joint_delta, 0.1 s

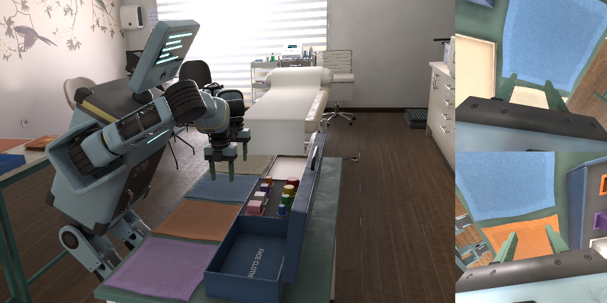R joints 148 -7 -112 102 -64 62 7, 357 94 109, 0 0 -100, 100 0 0, 58. L joints 134 75 -103 137 -86 88 -28, 354 307 111, -1 0 -100, -100 0 1, 56. Torso joints 374. Base. Camera 797 -1160 654, -30 90 -32, 95 29 -7

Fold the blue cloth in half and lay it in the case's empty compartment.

R503496502501501501504500 L501508500505499500497500 B483514500
